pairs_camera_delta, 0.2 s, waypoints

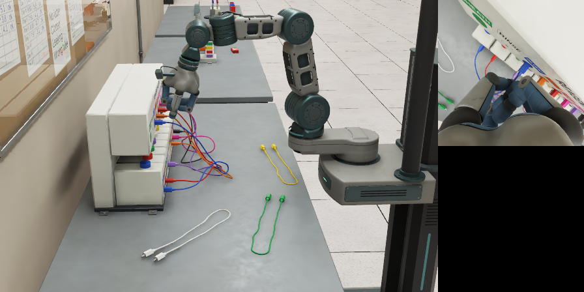R -141 -88 1722, -30 88 37, 5 -37 93, 4, tips 0 5 148, -23 0 93, 0 28 158, 16 0 121. Base. Camera 789, -1 -93 -37

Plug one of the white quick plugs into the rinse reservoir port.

position x=+27 y=-5 z=-16 rotation rx=+0.5 ry=-1.6 rz=-0.1 grip=-1 thumb thumb_x=+0 thumb_y=+0 thumb_z=+0 index index_x=-1 index_y=+0 index_z=+4 middle middle_x=+0 middle_y=+0 middle_z=+0 ring ring_x=+8 ring_y=+0 ring_z=-16 | base forward=+0 left=+0 turn_left=+0.0
